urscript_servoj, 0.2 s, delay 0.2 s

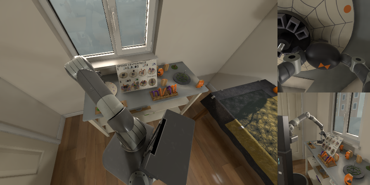R joints 16 57 -15 71 -20 59 -9, 657 -361 70, -7 -27 -96, 88 -47 7, 61, tips 0 -44 175, 30 94 176, 0 41 178, -30 103 173. Torso joints 788. Base. Head -63 53. Camera -27 91 829, 27 -54 -80, -89 -45 0
servoj([0.2826, 0.9862, -0.2648, 1.2457, -0.3413, 1.0232, -0.1619])
rq_move(152)
set_thumb([0.000, -0.044, 0.175])
set_index([0.030, 0.094, 0.176])
set_middle([0.000, 0.041, 0.178])
set_ring([-0.030, 0.103, 0.173])
set_torso([0.788])
set_base([0.000, 0.000, 0.0000])
set_head([-1.1022, 0.9236])

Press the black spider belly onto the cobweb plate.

servoj([0.2880, 1.0106, -0.2627, 1.2335, -0.3364, 1.0077, -0.1559])
rq_move(177)
set_thumb([0.000, -0.016, 0.169])
set_middle([0.000, 0.000, 0.165])
set_ring([-0.030, 0.108, 0.170])
set_base([0.000, 0.000, 0.0003])
set_head([-1.1008, 0.9236])
